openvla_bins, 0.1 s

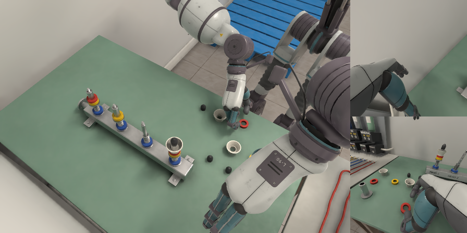R 237 12 910, 35 70 62, -57 69 -45, 27, tips 24 25 133, 25 91 135, 9 54 93. L 119 150 464, 2 55 83, 77 -54 35, 119, tips 21 13 152, 30 -130 154, 6 -130 154. Base. Camera 794, -2 -55 -83

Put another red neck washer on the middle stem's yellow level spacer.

130 131 132 128 128 128 45 128 129 128 128 128 128 128 128 128 128 128 128 128 128 128 255 128 128 128 128 128 128 128 128 128 128 128 128
